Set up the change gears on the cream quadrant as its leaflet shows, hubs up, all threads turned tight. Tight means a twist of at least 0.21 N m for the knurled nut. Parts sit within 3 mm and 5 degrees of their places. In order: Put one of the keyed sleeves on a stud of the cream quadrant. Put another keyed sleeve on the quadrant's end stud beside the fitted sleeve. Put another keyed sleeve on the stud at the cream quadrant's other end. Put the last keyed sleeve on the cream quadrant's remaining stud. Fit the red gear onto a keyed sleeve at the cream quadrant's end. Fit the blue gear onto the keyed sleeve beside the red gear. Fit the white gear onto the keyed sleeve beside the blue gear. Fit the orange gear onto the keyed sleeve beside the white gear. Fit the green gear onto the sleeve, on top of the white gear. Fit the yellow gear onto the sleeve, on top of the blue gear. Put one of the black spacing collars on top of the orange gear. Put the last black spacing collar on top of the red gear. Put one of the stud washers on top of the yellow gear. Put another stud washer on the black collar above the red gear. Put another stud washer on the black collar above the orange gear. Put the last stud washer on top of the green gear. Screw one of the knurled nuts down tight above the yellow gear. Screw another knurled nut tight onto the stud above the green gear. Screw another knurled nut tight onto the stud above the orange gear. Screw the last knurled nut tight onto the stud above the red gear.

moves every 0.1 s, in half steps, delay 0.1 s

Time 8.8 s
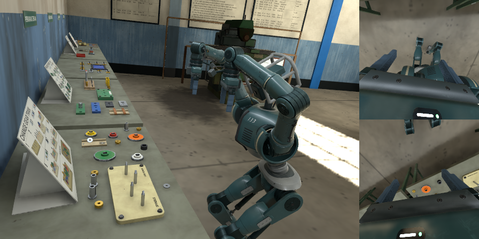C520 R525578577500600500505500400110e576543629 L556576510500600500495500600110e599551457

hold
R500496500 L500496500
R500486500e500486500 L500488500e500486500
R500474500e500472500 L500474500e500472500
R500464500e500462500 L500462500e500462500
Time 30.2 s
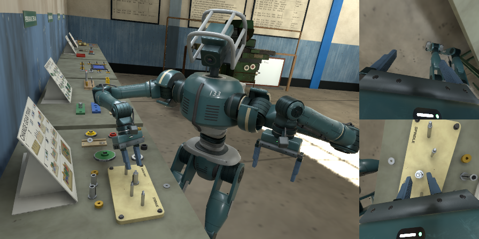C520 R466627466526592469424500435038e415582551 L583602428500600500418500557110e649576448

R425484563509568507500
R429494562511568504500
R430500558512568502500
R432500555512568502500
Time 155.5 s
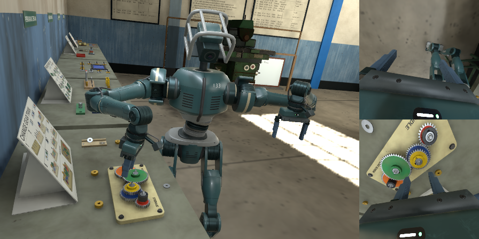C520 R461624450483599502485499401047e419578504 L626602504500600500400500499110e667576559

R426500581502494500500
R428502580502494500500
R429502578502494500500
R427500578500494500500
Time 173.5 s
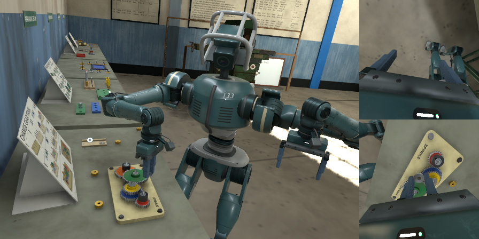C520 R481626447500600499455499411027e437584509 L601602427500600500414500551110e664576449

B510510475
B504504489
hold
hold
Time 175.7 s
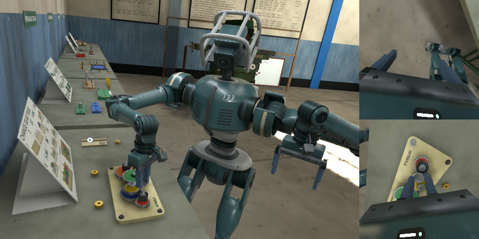C520 R480630436498600499449499414027e444584501 L596602419500600500417500556110e661576440

R502502489
R504504489
R504504489
R502502489
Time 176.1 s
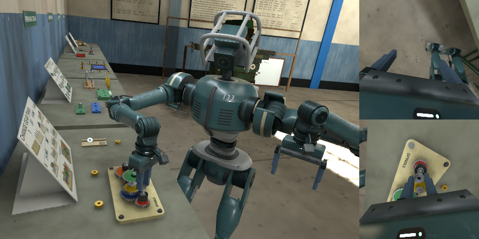C520 R481630433498600499449499414027e445584499 L596602419500600500417500556110e661576440

R503504491
R503506495
R502510498
R500512500
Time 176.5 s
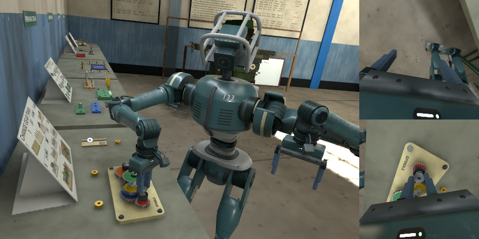C520 R482631432498600499449499414027e446584498 L596602419500600500417500556110e661576440

R498512500
R498510500
R500510500
R500512500
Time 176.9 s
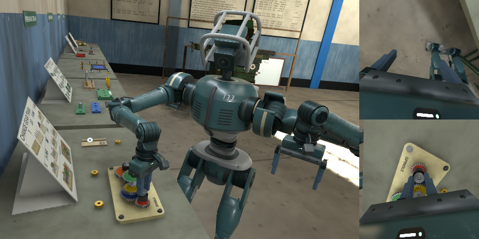C520 R481634432498600499449499414027e446586499 L596602419500600500417500556110e661576440

R500510500
hold
hold
R500504500500500500511
hold
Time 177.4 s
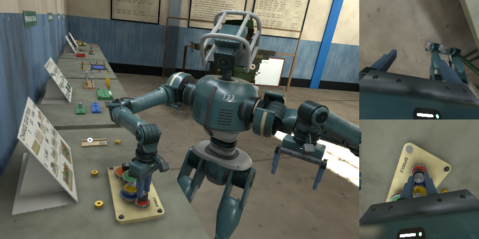C520 R481635432498600499449498414027e446586499 L596602419500600500417500556110e661576440

hold
hold
R500488500500500502508
R500468500500502502500
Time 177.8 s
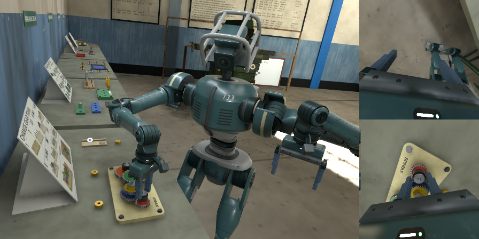C520 R481636432498600499449499414042e446586499 L596602419500600500417500556110e661576440

R492456513502504502500
R470458543503508506500
R452470566504514510500e456476552
R444486580506516509500e451470562
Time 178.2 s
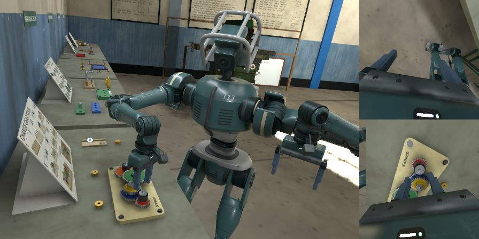C520 R477627438495600501445498417046e441581504 L596602419500600500417500556110e661576440

R439498587508518511500e454476568
R437502589508520511500e457480576
R439504587508520511500e463476575
R439504587510520511500e469482574
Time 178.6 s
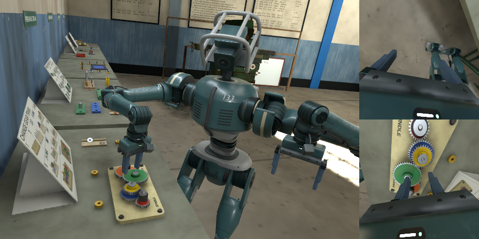C520 R464626457487599506434496425046e431576521 L596602419500600500417500556110e661576440

R439504589510520511500e475486573
R439502589510520513500e477476573
R439502589512522512500e485478573
R439502587512522510500e489488573
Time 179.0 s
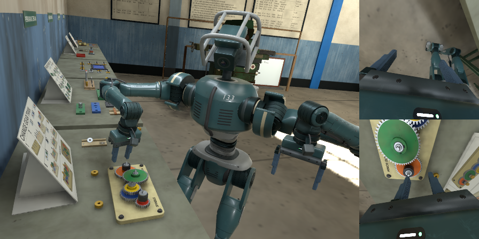C520 R450627476480597516424495436046e427572537 L596602419500600500417500556110e661576440

R439504587512522510500
R441502584512522510500
R439502587514522510500
R439504587514520510500
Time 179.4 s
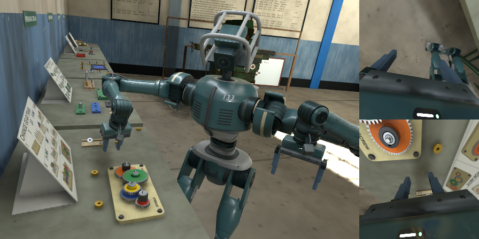C520 R436628495476593528414493449046e426572554 L596602419500600500417500556110e661576440

R439508587513520508500
R441514586513520508500
R441520584513520508500
R441526584511520506500
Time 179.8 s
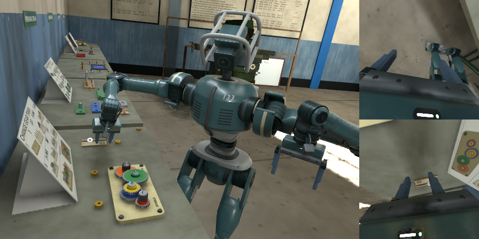C520 R423630515476588540408492463046e428573569 L596602419500600500417500556110e661576440

R440530582511518506500
R442530580511516506500
R444532580511514504500
R447532575509512503500
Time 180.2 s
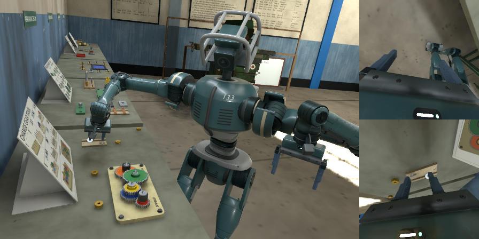C520 R410637533479583551404491475046e432575579 L596602419500600500417500556110e661576440

R454526566507508503500
R467518548
R480512529
R492506513
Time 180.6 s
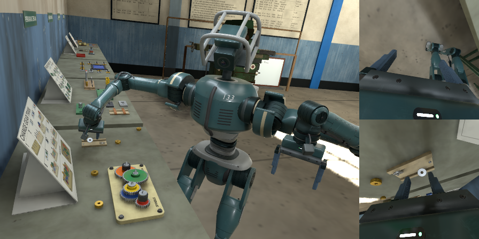C520 R401642546481581555403491480046e434575585 L596602419500600500417500556110e661576440

hold
R500500498
hold
R496506503498500500500
R491520509
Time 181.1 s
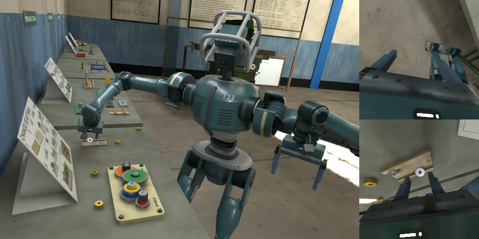C520 R400643547480581555403490479046e434575585 L596602419500600500417500556110e661576440

R488530516498500498500
R490528516
R496520511498500500500
R499508504
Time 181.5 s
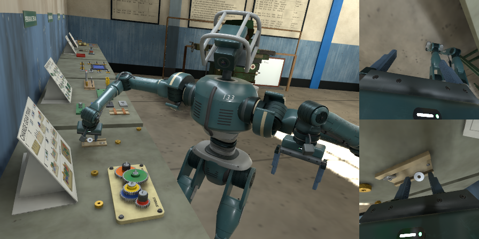C520 R398648550481582554403491479046e435575586 L596602419500600500417500556110e661576440

hold
hold
R498502502500500500470
hold
hold
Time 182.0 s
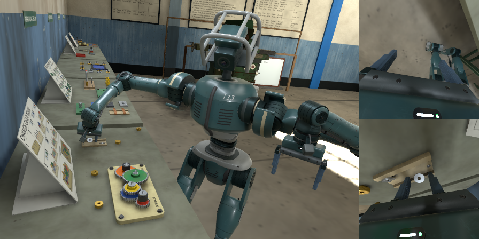C520 R398649550481582553403491480041e435575586 L596602419500600500417500556110e661576440

hold
R500500500
hold
R502492498
